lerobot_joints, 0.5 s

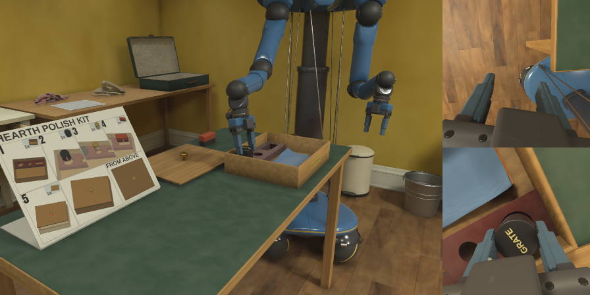R joints 15 42 48 13 -82 -62, 683 -331 842, 17 18 -97, 72 -69 0, 55. L joints 6 -11 123 8 -104 -43, 386 215 849, 15 -13 -98, -64 -76 0, 60. Torso joints 682. Base. Camera 1916 -271 1245, -94 -12 -31, -12 99 -1
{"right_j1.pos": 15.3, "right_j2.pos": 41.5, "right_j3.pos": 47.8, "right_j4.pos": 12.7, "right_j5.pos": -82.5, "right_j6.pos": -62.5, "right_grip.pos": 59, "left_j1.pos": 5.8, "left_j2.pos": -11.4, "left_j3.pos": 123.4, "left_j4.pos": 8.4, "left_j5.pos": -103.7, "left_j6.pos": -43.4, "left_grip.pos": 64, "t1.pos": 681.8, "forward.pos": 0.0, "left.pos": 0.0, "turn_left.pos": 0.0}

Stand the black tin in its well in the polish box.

{"right_j1.pos": 15.3, "right_j2.pos": 42.2, "right_j3.pos": 44.7, "right_j4.pos": 12.8, "right_j5.pos": -80.0, "right_j6.pos": -63.0, "right_grip.pos": 48, "left_j1.pos": 5.8, "left_j2.pos": -11.4, "left_j3.pos": 123.4, "left_j4.pos": 8.4, "left_j5.pos": -103.7, "left_j6.pos": -43.4, "left_grip.pos": 64, "t1.pos": 681.8, "forward.pos": 0.1, "left.pos": 0.1, "turn_left.pos": 0.0}
